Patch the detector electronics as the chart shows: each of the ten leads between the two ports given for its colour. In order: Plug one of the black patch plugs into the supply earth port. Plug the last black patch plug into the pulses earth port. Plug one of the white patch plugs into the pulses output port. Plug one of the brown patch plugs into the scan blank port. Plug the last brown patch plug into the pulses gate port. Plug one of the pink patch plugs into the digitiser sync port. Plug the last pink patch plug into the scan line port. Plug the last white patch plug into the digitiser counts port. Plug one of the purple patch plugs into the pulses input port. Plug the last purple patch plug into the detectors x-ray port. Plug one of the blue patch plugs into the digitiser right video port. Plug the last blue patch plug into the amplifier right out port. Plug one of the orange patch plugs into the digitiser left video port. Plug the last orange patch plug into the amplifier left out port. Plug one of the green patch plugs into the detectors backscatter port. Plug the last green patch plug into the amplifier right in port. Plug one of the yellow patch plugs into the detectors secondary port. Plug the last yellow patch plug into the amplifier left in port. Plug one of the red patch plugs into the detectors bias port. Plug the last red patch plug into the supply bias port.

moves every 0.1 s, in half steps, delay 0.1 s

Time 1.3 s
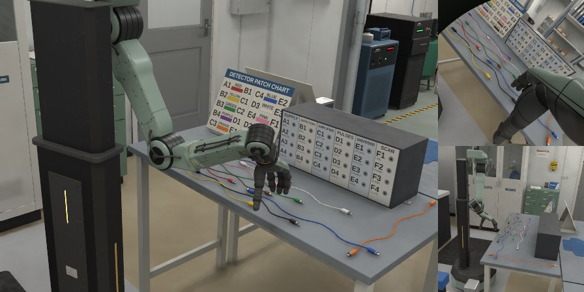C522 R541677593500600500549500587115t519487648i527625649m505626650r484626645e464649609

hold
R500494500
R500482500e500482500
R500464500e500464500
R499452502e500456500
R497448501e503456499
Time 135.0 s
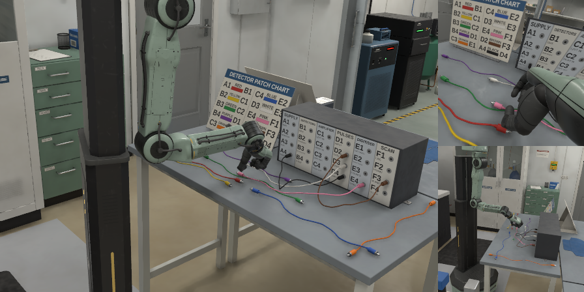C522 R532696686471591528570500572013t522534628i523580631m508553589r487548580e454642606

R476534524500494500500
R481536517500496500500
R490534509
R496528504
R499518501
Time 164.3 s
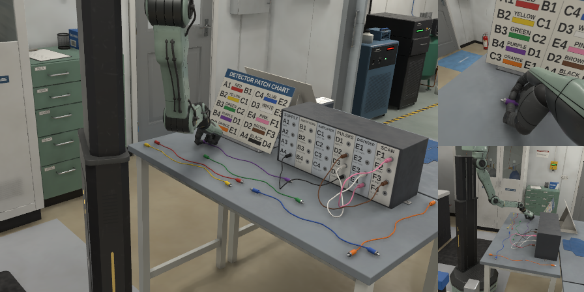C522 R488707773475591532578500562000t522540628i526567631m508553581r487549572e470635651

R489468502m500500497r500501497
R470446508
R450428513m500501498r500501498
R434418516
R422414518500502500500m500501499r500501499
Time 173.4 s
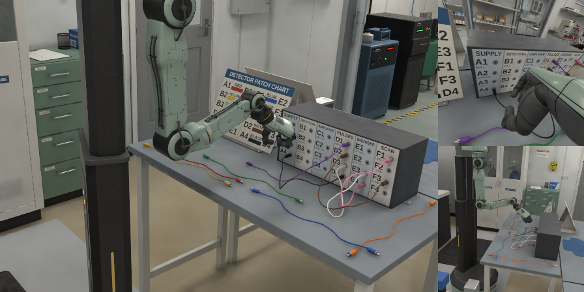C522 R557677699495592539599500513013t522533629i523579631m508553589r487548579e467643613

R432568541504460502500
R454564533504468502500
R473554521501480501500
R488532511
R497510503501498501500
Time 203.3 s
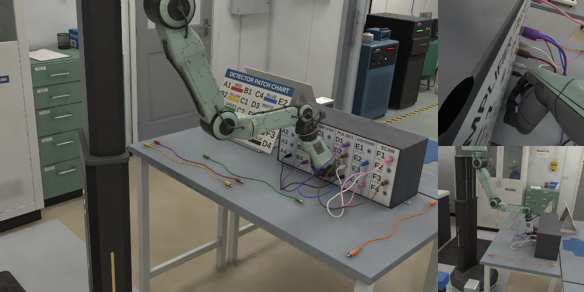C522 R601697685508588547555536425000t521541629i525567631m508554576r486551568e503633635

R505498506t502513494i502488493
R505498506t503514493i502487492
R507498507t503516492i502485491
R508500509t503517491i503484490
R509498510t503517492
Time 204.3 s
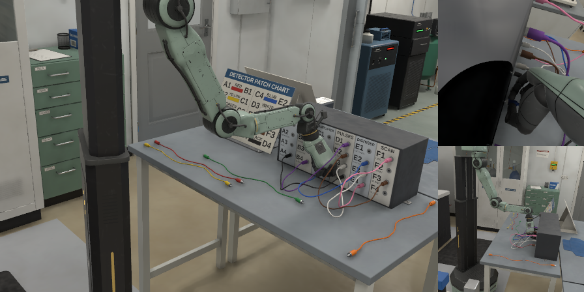C522 R603697686507588547555536424000t519542628i527567631m508554576r486551568e505631636

Rt507516492
hold
hold
R504496507
R497494503
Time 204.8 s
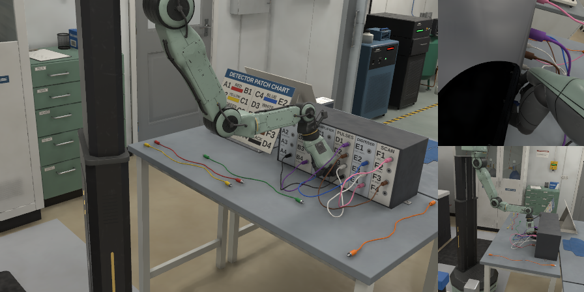C522 R603697686508588547555536424000t518542628i527567631m508554576r486551568e506631637

R497496503
R498496504
R501496507t504516492
R505496509
R506496510
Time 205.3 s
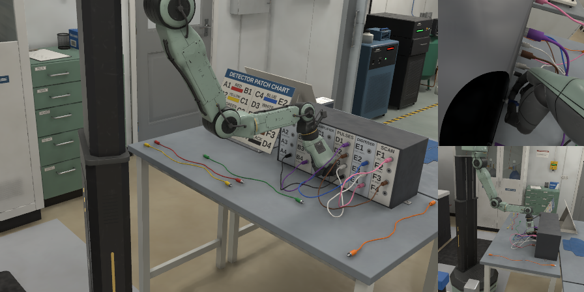C522 R603696686507588547555535424000t519542628i527567632m508554576r486551568e505632636

R508496512
R510496515
R510496515
R510496515
hold
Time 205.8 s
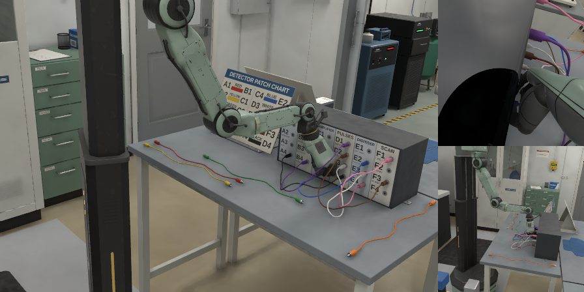C522 R603697686507588547555536424000t518543628i527567632m508554576r486551568e506631637

hold
hold
hold
R501498504t504512494i501486492
R499496499500500500500t501504499i500495498
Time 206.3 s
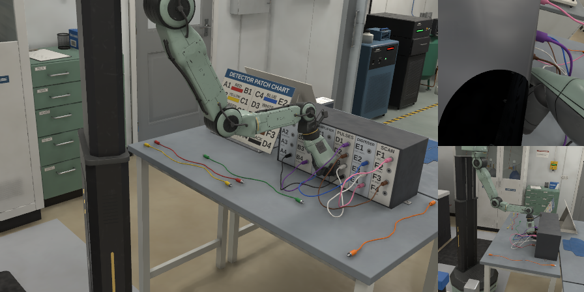C522 R604696687508588547555536424000t518543628i527567632m508554576r486551568e506631637

R492480497t499500500i499500500
R483458499t499499500i499501500
R465434497499496499500i499500499
R449416494497494497500t500497500i499502499m500499502r500499502
R447410483497492497500t502494500i498507499m500499507r500498506
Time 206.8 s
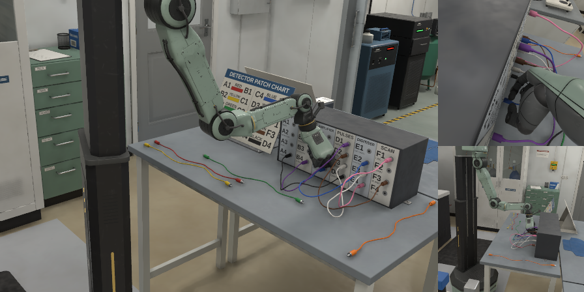C522 R597683686508588546557534425001t518541629i526569632m508554576r486551568e499634634

R451412469497488497500t503492501i498509499r500499506
R458416449497484497500t503491500i498509499m500500507r500499507
R465420427497482497500t502495500m500500507r500499506
R474426408497478497500t501499500r500499505
R485432396497474497500i499501500m500500504r500499503
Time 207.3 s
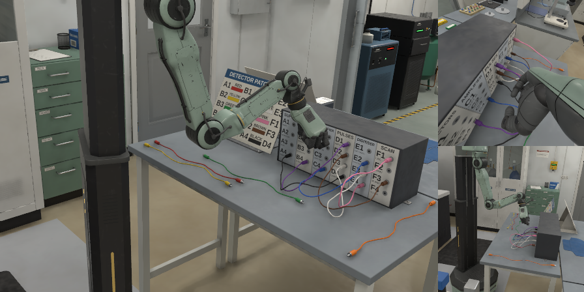C522 R586661673506589545567530432015t522532629i524579630m508553587r487549577e492638627

R498442389497472497500
R507450384499470496500
R515458385499468496500
R519464389499468496500
R522468392499466496500
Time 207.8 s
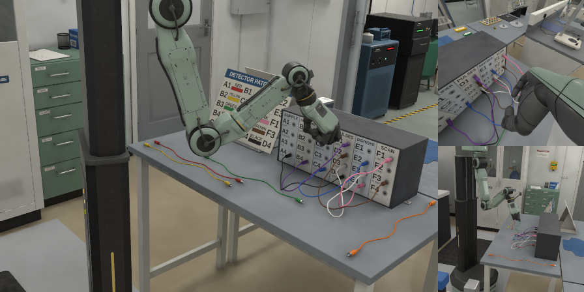C522 R587647642497589545585526454014t522533629i523580630m508553589r487548579e491639617

R525472395499466496500
R530478396499464496500
R533480393499458493500
R538480389499454493500
R540484389499452493500
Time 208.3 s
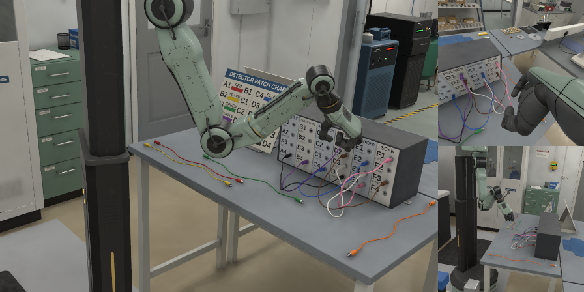C522 R595640612485590542597521489014t522533629i523580630m508553589r487548579e503635604

R541488396499450490500
R537494409501450489500
R532496421502452490500
R531498432502454490500
R528502441500456492500
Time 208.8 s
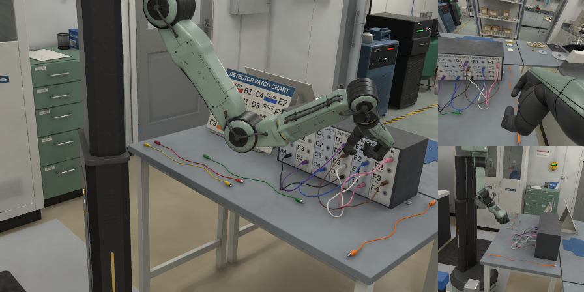C522 R605638586475591533593513536014t522533629i523580630m508553589r487548579e521622586

R523504448502456493500
R520506456502458493500
R516508461503460492500
R512510468503462492500
R507512475502464493500
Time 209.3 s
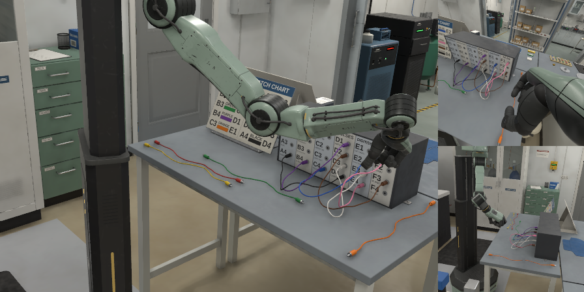C522 R610640572469592525571505571014t522533629i523580630m508553589r487548579e535605574

R504516480502464493500
R501520486500468494500
R495520491502476496500
R496512496500488497500
R499502499
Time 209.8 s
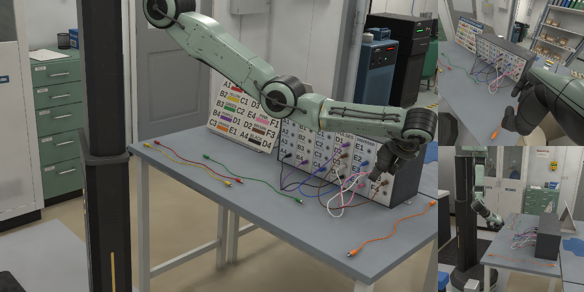C522 R610645568467593518548500588014t522533629i523580630m508553589r487548579e543591569

hold
R499500501500500500500
hold
hold
R500508500e501504499
R500520500e501516499
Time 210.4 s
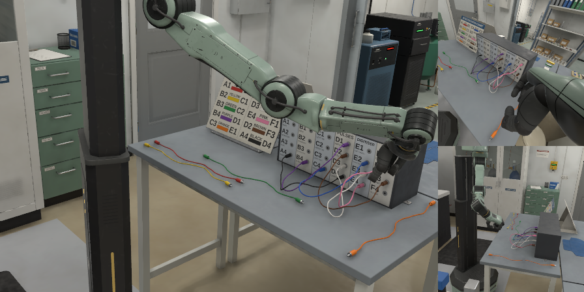C522 R610645568467593518547500588014t522533629i523580630m508553589r487548579e543590569

R500530500e500532500
R501540501e500540500
R501550501e501538499
R500546500e501536499
R500538500e500536500
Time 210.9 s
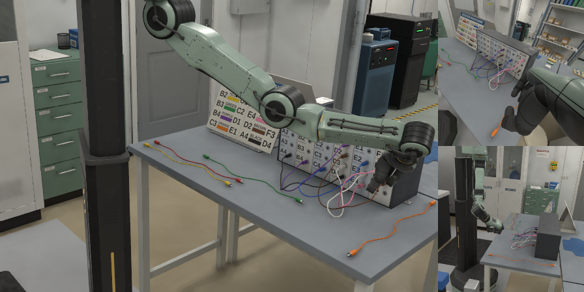C522 R610655568467593518547500588014t522533629i523580630m508553589r487548579e544598569

R500534500e500536500
R500534500e500538500
R500536500e500540500
R500540500e500540500
R500540500e500540500
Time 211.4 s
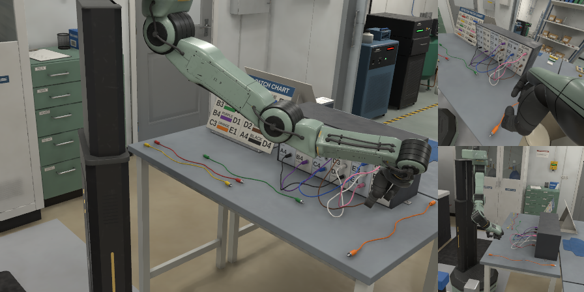C522 R611665568467593518547500588014t522533629i523580630m508553589r487548579e544609569

R499538501e500540500
R499536501e500538500
R500536500e500536500
R500536500e500538500
R500536500e500538500
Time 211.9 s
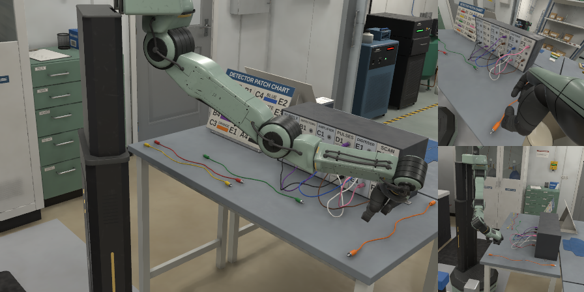C522 R610676568467593518547500588014t522533629i523580630m508553589r487548579e544619569

R500536500e500538500
R500530500e500538500
R500520500e500534500
hold
hold
